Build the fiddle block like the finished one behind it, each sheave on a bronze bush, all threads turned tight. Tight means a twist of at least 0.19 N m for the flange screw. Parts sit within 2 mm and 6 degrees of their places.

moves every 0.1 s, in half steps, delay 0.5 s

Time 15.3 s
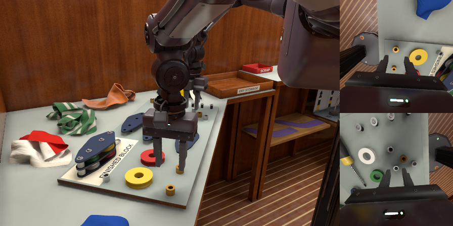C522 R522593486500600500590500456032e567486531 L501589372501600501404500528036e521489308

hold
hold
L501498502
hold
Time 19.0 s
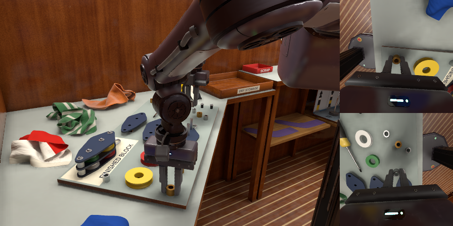C522 R520583469500600501594500465017e558483524 L501601372500600500404500528021e519497309

hold
hold
hold
hold
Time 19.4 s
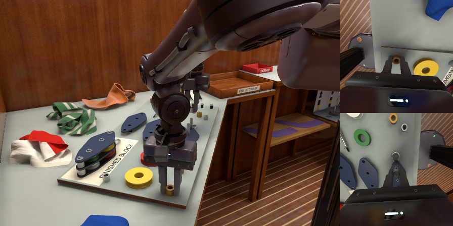C522 R519583456500600500596500472017e550484516 L501601371500600500404500528021e519497309

hold
R503500503
hold
R501498502
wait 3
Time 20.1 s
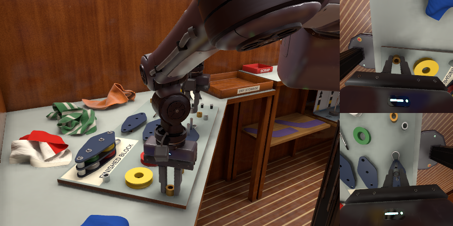C522 R519583456500600500596500472017e550484516 L501601372500600500404500528021e519497309

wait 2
R504512502
R504524505
R503526503
R503522500
R503520500
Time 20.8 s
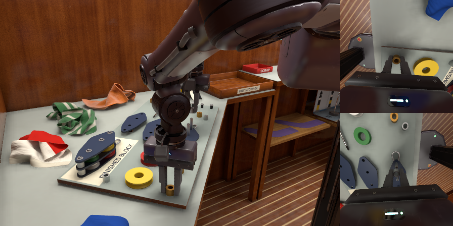C522 R519583457500600500596500472017e550484516 L501601372500600500404500528021e519497309

R504522502e495508497
R504530502e492512493
R501534502e491518492
R501536502
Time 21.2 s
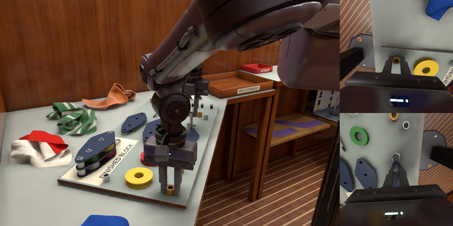C522 R519589457500600500596500472017e549487516 L501601372500600500404500528021e519497309

R503532500
R503518500
hold
hold
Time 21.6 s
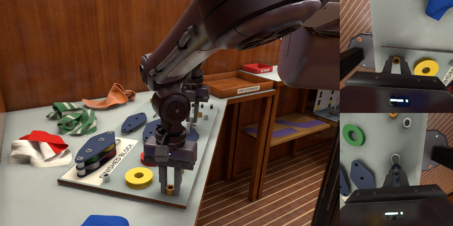C522 R519595457500600500596500472017e548490515 L501601371500600500404500528021e518496309

hold
R503500500500500500510
hold
hold
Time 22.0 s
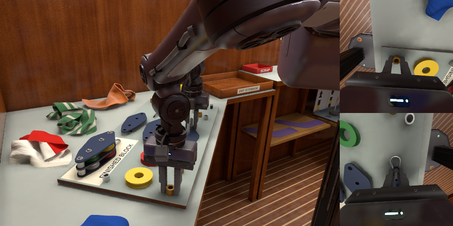C522 R519600457500600500596500472017e547493514 L501601372500600500404500528021e518496309

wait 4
R501498502
hold
hold
hold
R501474502 L503474500
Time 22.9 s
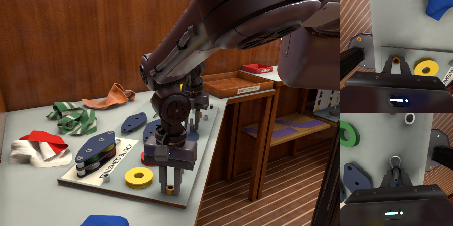C522 R519600457500600500596500472027e547493514 L501601372500600500404500528021e518496309

R501446504 L503446503
R494430518 L505426519
R483430537500500500509 L512422540
R470454565e533468528 L514446571
R458484585e533484528 L517478597e434478584
R452498593e527496524 L521494609e434484600
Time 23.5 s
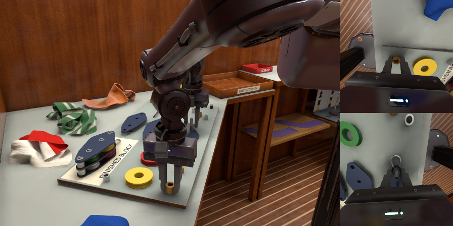C522 R519594457500600500596500472027e548490515 L500596372500600500404500528021e520495308

R453500595e521498519 L520494610e445492604
R456498592e516498513 L523494608e454484612
R457498589e509500508 L523492605e465476616
R457498589e503504503 L523492605e475486613
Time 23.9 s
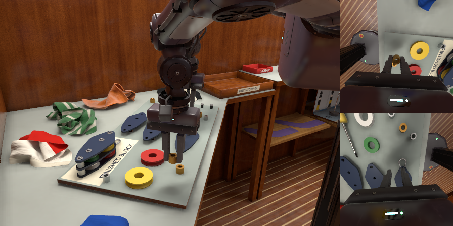C522 R513584470500600500596500472027e555483522 L503584386500600500404500528021e512490318

R455500591e496504498 L521496602e485500605
R453500592500502500500e488506492 L517500584e492506586
R454498589e481508487 L512502560
R454498586501500502500e476518483 L507502531
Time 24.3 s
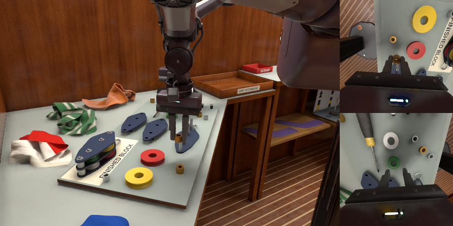C522 R502584491500600500596500472036e560483525 L508583410500600500404500528021e501486343

R453498585e470528478
R457508584 L502498496
R461518576
R473536550
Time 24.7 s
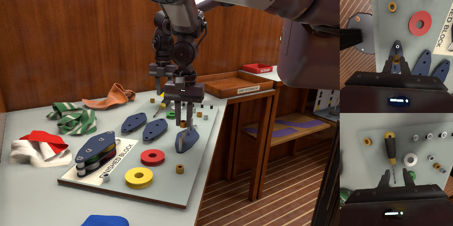C522 R490585514501600499596499472036e558484524 L511583430500600500404500528021e499486362

R489544522e473552476
R499530506
R504508499
hold
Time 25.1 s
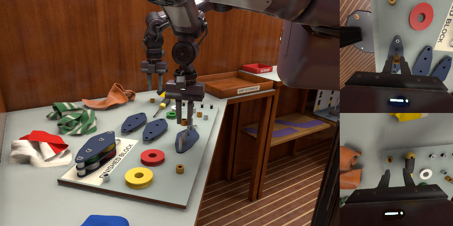C522 R481587530500600499596499472036e551490519 L511583430500600500404500528021e499486363

hold
hold
hold
R503498495 L500500497
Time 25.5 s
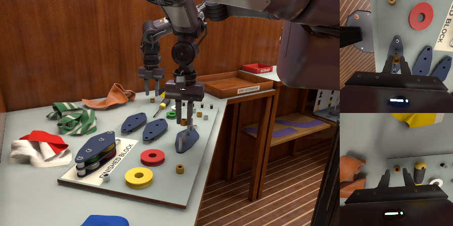C522 R480594534500600499596500472036e549497516 L511583431500600500404500528021e499486363

R505498493 L501500494
L501498494
hold
L502498499
hold
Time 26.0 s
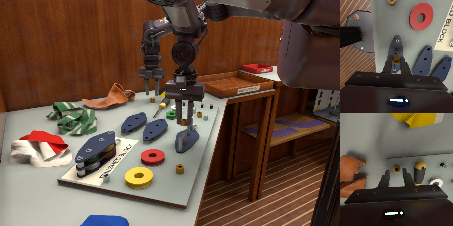C522 R480594533500600500596500472036e549497517 L511584430500600500404500528021e499486363

hold
hold
hold
hold
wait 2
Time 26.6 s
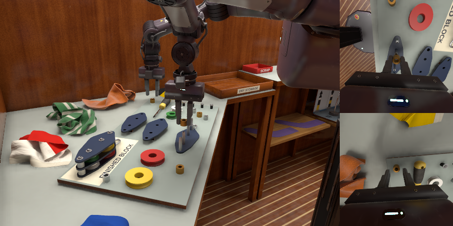C522 R480594533500600500596500472036e549496517 L511584430500600500404500528021e499486363

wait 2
R503514497 L502512496
R503530497 L502524493
R505534496 L501524494
R503528497 L500520497
R503514497 L503520497
R503502497500500500474 L503522497
L502528499
L500534497
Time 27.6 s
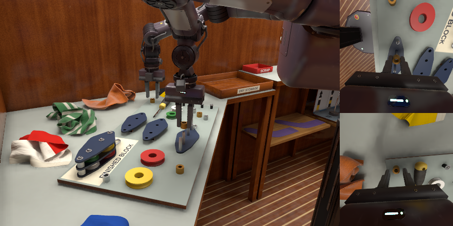C522 R480598533500600500596500472036e548500516 L511587430500600500404500528021e499489363

L500536497501500502500
L502532499
L502518499
hold
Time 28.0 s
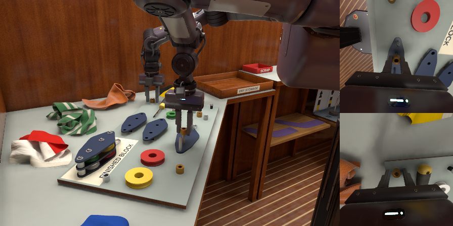C522 R480601533500600500596500472036e547502515 L511593430500600500404500528021e499492364

hold
hold
hold
L503498497500500500510
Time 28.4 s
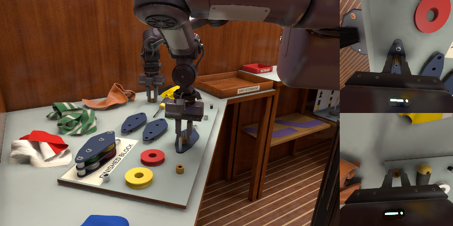C522 R480601533500600500596500472021e547502515 L511600430500600500404500528021e499496365

hold
hold
hold
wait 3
L500500497
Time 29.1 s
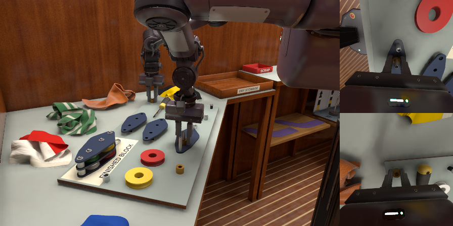C522 R480601533500600500596500472021e547502515 L511600429500600500404500528021e499496365

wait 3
R505472496 L502476499
R505446493 L500452497e501468492
R512426480 L495432491e503456485
R520422461 L486424483500500500540
R530446432 L464448462499500498540
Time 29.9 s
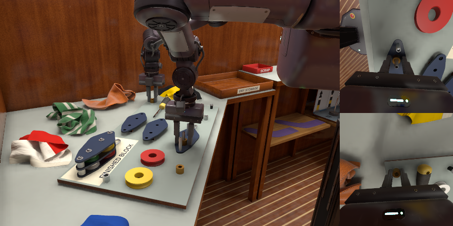C522 R480601533500600500596500472021e547502515 L511600429500600500404500528031e499496365

R540478406 L443480443499500498540
R542494396 L433498433500500500540
R541496398e508494507 L433502433500500500540
R543494398e503490500 L437512438500500500533
